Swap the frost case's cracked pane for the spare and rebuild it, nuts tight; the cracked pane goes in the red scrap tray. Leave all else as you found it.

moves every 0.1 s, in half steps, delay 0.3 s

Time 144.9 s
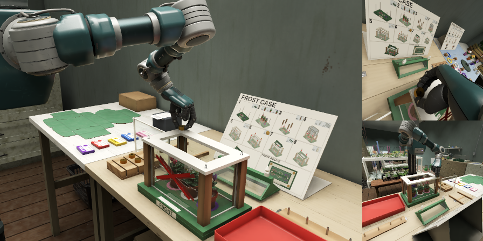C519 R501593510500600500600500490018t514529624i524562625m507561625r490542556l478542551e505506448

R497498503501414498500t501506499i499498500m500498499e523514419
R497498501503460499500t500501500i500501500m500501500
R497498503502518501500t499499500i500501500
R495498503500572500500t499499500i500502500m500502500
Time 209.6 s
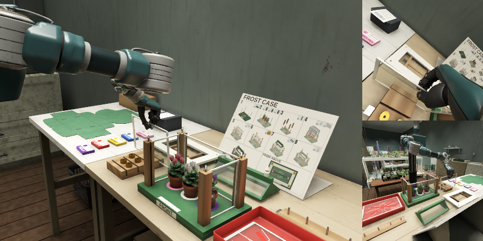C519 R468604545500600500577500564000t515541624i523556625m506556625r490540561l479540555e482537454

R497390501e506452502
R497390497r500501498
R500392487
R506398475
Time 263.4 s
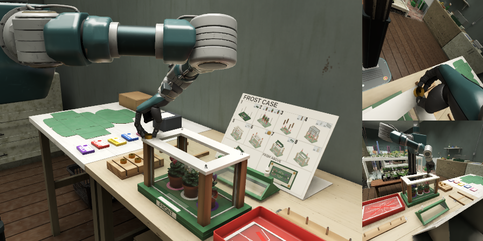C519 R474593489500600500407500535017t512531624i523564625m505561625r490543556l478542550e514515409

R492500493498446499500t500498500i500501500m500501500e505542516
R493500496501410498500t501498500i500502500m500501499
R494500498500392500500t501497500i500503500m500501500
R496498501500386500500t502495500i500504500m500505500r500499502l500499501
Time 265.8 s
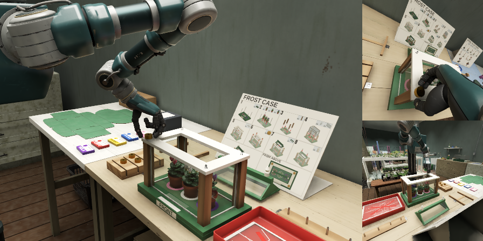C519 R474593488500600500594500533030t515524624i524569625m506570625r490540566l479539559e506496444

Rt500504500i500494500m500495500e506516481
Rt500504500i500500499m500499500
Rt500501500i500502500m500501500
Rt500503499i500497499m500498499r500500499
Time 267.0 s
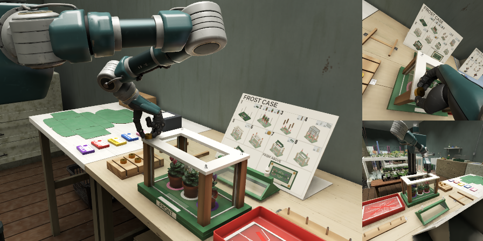C519 R473593488500600501596500529019t515530624i524563625m506564625r490540562l479540556e510511437

R494500498500614500500r500501497l500501498
R494500498500614500500m500494498l500501498
R496500499499614502500t500510497l500501498e494404530
R496500499501614503500
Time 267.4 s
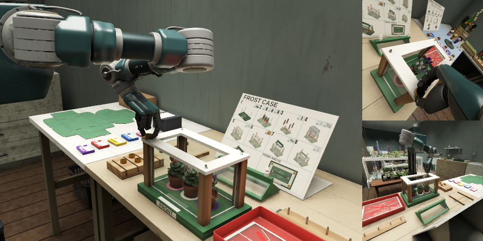C519 R473593488500600500584500446018t516530624i524564625m506564625r490540559l479540554e506524446

R498498499503616499500t499511497i499494498m500498499r500501499l500501499
R497500497501614503500t500508498i499494498
R497500497501614503500t500510497r499502499
R497500497502616501500e523470442
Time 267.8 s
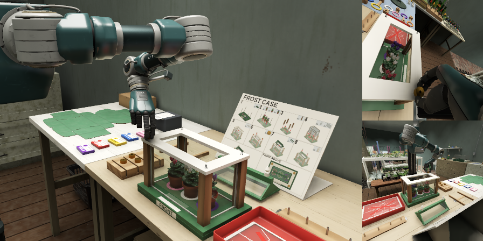C519 R473593488501600500514500401018t515530624i524564626m506562625r490541557l478541552e505516450

R497500497502616501500t501512497
R497500497502614501500t503513497i499497499m500499500
R497500497502614501500t503512497
R497500497502614501500
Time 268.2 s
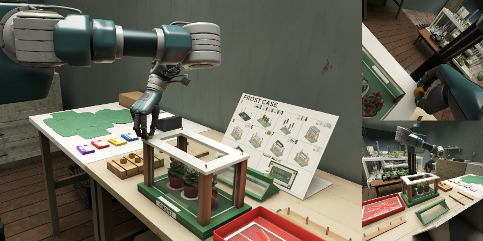C519 R473593488500600500434500425018t514529624i524562625m506561624r490542556l478542551e510517438

R497500497503614499500
R497500497503608499500
R497500497503600499500t505511497i499496499m500496499e496468429
R494500498502574501500t503505499i499498499m500498499
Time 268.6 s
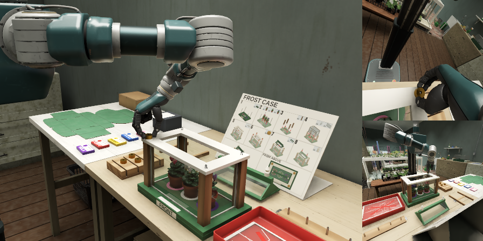C519 R474593488500600499400500501018t513529624i524562625m506562625r490543556l478542551e514516418

R494498498t500499500i500499500m500499500
R496498499501482498500t500498500i500501500m500501500e501520496
R496498499501436498500t500498500i500501500m500501500
R496498499500408500500t500498500i500502500m500502500
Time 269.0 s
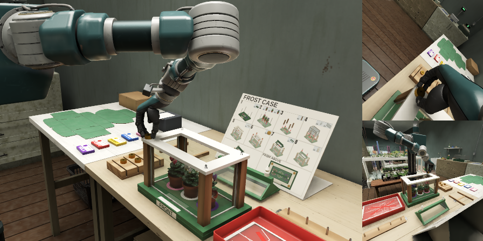C519 R474593488500600499425500566018t513530624i524563625m506563625r490543556l478542551e514510404

R496498499500394500500t500497500i500503500m500502500
R496498501500388500500t500496500i500504500m500504500
R496498501501384498500m500503500
R497498501499384497500t501498500i500502500r500499502l500499502
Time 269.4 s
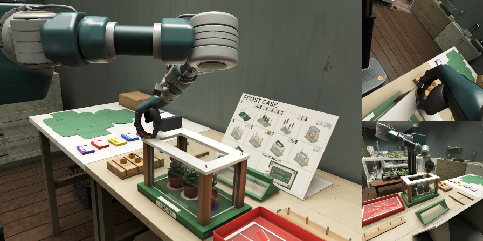C519 R474593488500600500406500534022t512528624i524564625m506565625r490543556l478542551e514515409

R498500499499386497500t502499500m500501500r500499504l500499503e477486600
R498500499499386497500i500501500l501498505
R500500500499386496500i500501500m501501500r500499506
R500500500499386496500l500500503e474480565
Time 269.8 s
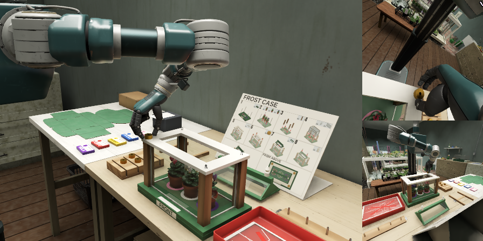C519 R473593488499600500413499451030t513524624i524568625m506569625r490542556l478542551e512518430

R500498500499386497500r500499505l500500502
R497498501499384497500t501500501r500500502l500500502
R497500501501386498500r500500502e481470532
R498500499501386498500
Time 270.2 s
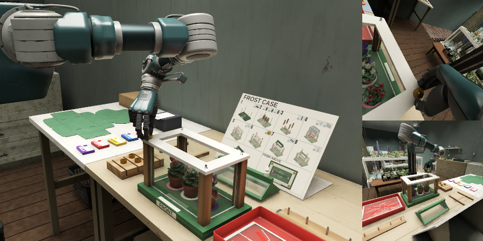C519 R473593488499600500479500402031t514524624i524569625m506570625r490541563l478540556e507514446

R498498499499386497500
R497498501499388497500l501499501
R496500501500388500500
R497500501500388500500e512468464
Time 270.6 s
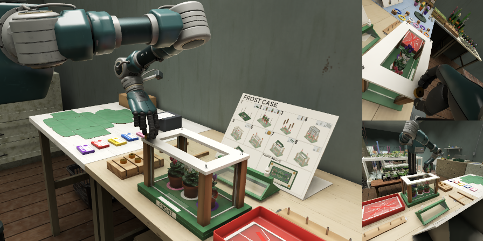C519 R474593488500600500561500421031t515524625i524569625m507570625r490540565l478540558e503508453

R497500501501386498500
R497500501501386498500t500502500m500499500
R496500501500390500500t500506499i500498500m500497499e541500389
R498500499501402498500t500504500i500497500m500496500e549540360
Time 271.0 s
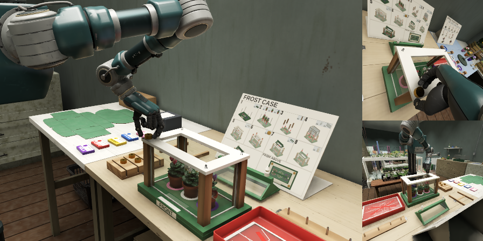C519 R474593488499600500600501495031t515524625i524569625m507570625r490540566l479539559e504500449

R501500498501444498500t500505500i500496500m500495500e531546401
Rt500504500i500495500m500496500
Rt500505500i499500500m500495500e504514487
R496500505t500505500i500501500m500498500
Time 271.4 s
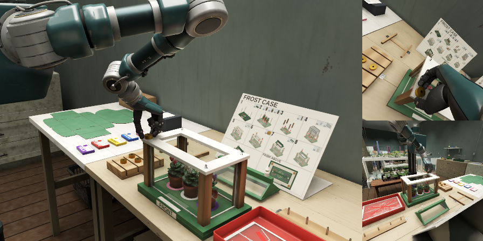C519 R473593488500600500572500569025t515528624i524568625m507567625r490540566l479539559e511500428

Rt501504499i500498500
R498500499t502509497i500495499m500497498r500500498l500500499
R497500501500510500500t503514495i499492498m499494497r500500497l500500497
R497500501500550500500t503521493i498490497m499490496l501500497
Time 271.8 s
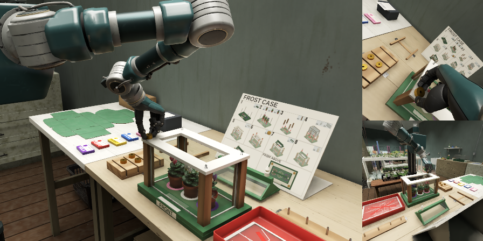C519 R473593488500600500567500574020t514530625i523566625m507564626r490540566l479539559e513504424

R497500501502588501500t504523491i498489496m499489495r500500497
R497500503502604501500t504523491i498488496r500500497l501501498
R497500501500608500500l501500498
R497500501500608500500t504523491m500490496r500500497l500500498
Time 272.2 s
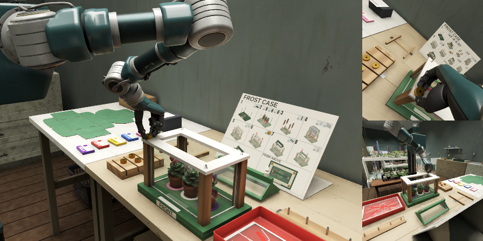C519 R473593487500600500578500563017t515532624i524565625m506563625r490540563l479539557e512506428

R497498501500608500500l500500498
R498498499500608500500
R498498499500608500500r500501497l500501498
R496498499500608500500
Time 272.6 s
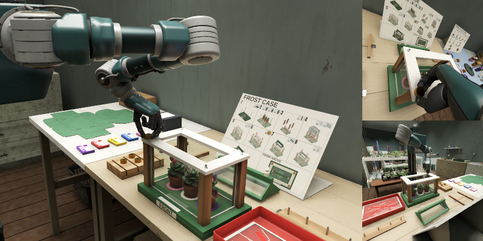C519 R473593488500600501599500490016t514532624i524564625m506562624r490540560l479540554e508518442

R496500499500608500500e489402539
R497498497500608500500
R499498497500608500500r500501499l500501499
R499498496501606503500
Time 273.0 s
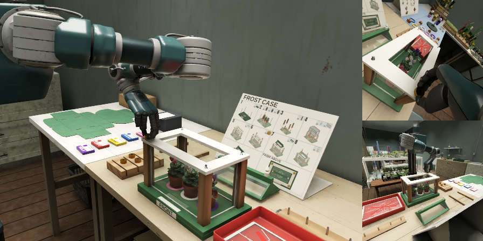C519 R473593488500600501561500421016t514532624i524564625m506562624r490541557l478540552e506528447

R499498496501602503500
R497498495501580503500i498489497r499502499
R497498495500556500500
R495498496500546500500
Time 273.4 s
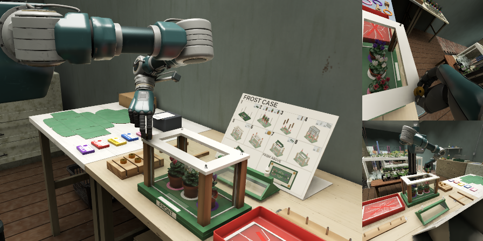C519 R473593488501600500485500401016t515531624i524564625m506561624r490542556l478541551e507518446

R495498496500546500500e508462482
R497498495502546501500
R495498496502546501500
R496498494500546500500
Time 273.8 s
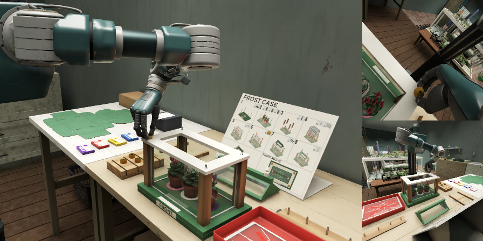C519 R474593488500600499443500418016t514531624i523563625m506561624r490543556l478542551e510521438

R496498494500546500500
R495500496500544500500
R495498496502544501500t506525491m500492497
R495498496502546501500
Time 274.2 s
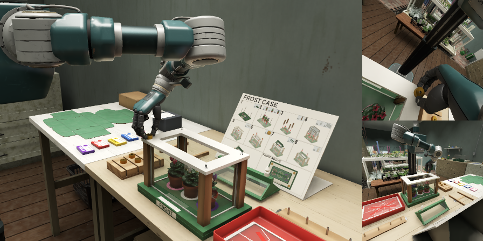C519 R474593488500600499416500446016t513531624i523563625m506561624r489543556l478542551e512516432

R495500496500546500500
R495500496501546498500e505492460
R495498496501546498500
R495498496502544501500
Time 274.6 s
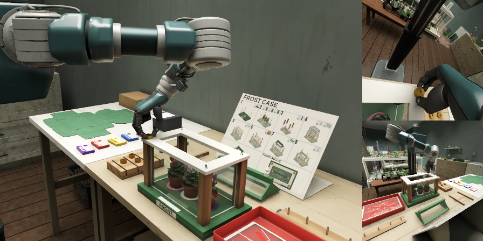C519 R474593488499600500402499478016t513531624i523563625m506561625r489543556l478542551e513517424

R495500496502544501500
R493500496501546498500
R493498496501546498500t507525491m500491496
R493500496500544500500
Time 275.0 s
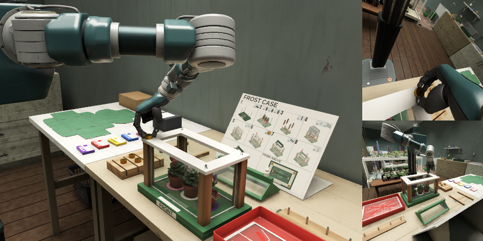C519 R474593488499600499401499513016t513531624i523563625m506561625r489543556l478542551e514515415

R493500496502540501500
R493498496503524499500
R493498496501508498500
hold
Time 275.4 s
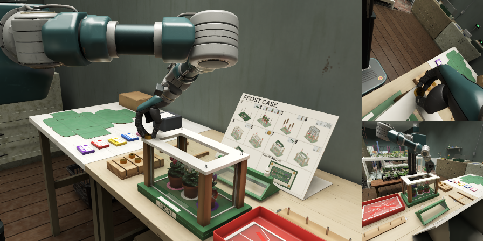C519 R474593488499600499411500546016t514531624i523563625m506561625r489543556l478542551e514514407

hold
Rt506522492m500491496
Rt504516496i499493498m500494498
R492500497500496500500t501505499i500497499m500498499
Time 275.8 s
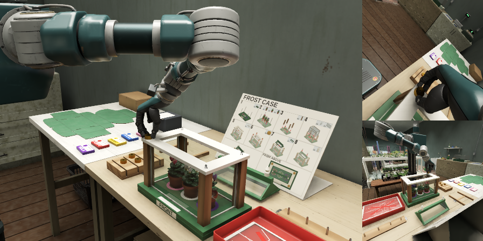C519 R474593488499600500417499556016t514532624i523564625m506562625r489543556l478542551e514513405

R492500497501486498500t500499500i500501500m500501500
R493498496499446497500i500502500
R493498496499404497500t500499500i500502500m500502500
R494498500500384500500t501498500i500502500m500502500e497510596
R496498501500382500500t501495500i500505500m500505500r500499501l500499501
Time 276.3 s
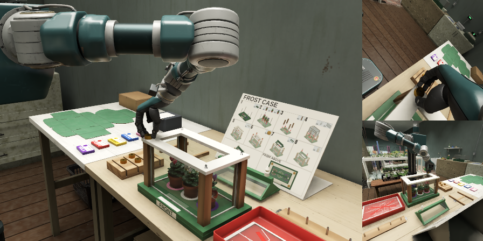C519 R474593488500600500413500549020t514530624i524565625m506563625r489543556l478542551e514513405

R497498501498382499500t500495499i500503500m500505500r500499502
R496498501498382499500i500502500r500498506l501498505
R496500501499382497500t500498500r500499504l501499504
R498500499499382497500t500500501r500499507l501498504
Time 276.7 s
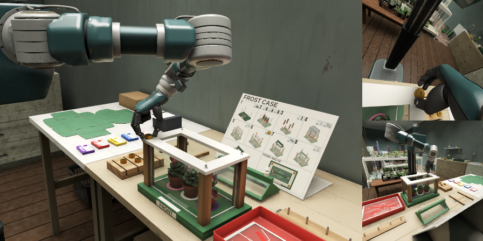C519 R474593488500600500406500467028t515525625i524568625m506567625r490543556l478541551e513515424

R500500500499382497500l501499503e473482567
R500500500501382498500t500503500i500498500m500498500r500499505l501500504
R498502499501382496500t501504500r500500502
R498502499499390496500t501508498i500496499m500496499r500500499l500501500
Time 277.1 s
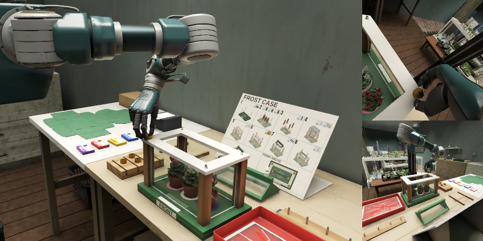C519 R473593488499600499466499406032t515523624i524569625m506570625r490541563l478539556e508515443

R497498501499432497500t500505500i500496500m500496500r501500500l500500501
Rt500501500i500496500m500495500
Rt500497500i500497500r500500501
Ri500501500m500495500
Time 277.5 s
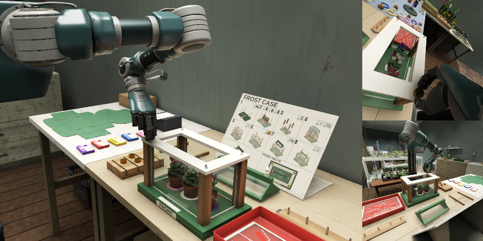C519 R473593488500600500546500411024t515528624i524566625m506567625r490541565l479539559e504511452

Rm500495500
Rm500495500
Rt500502500i500499500m500499499
Rt500507499i499496499m500498498r500500498l500500498
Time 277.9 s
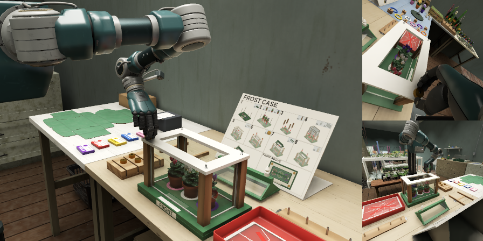C519 R474593488500600500549500413022t515526624i524565625m506562625r490540566l479539560e503510453

Rt501511498i499494499m500496497r500500497l501500497
hold
Rt501511497i499494498m500494497r500500497l501501497
R497500501500502500500t501513496i499493498m500493497r500500497
R497500501500512500500t501514496i499492498m500491497l500500498
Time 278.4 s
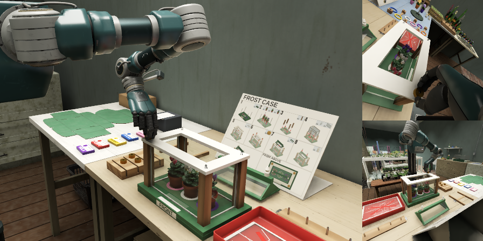C519 R474593488500600500548500412019t515528624i523564625m506561625r490540565l479539559e503510453

R496500501500528500500r500500497l500500498
R496500501500540500500l500500498
R497500501500546500500t502514496r500501497l500501498
R496500501502546501500t502517495i499491497m499490496l500501498
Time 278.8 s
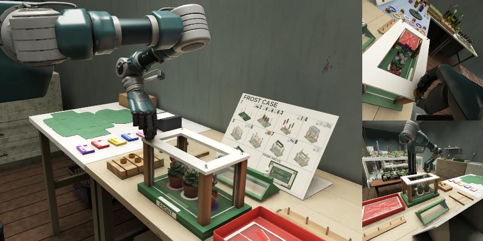C519 R473593488500600500545500411017t515530623i523563625m506561625r490540561l479540555e503510453

R496500501502546501500t502515495i499492497m499491496r500501498l500501498
R497500501500546500500t502514496i499493498
R497500501500546500500m500492497r499501499l500501499
R496500501500546500500
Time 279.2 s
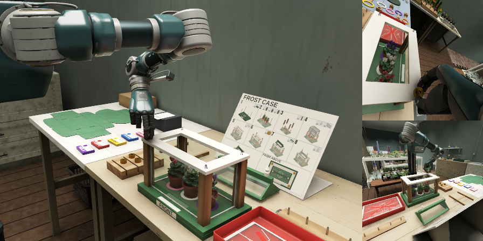C519 R473593488500600500514500401017t515530624i524563625m507560625r490541558l479541553e505513451

R497500501500544500500
R497500501500544500500t503515496r500501499
R497500501502546501500
R497500501502546501500t503516496i499492498m499491496r500501499
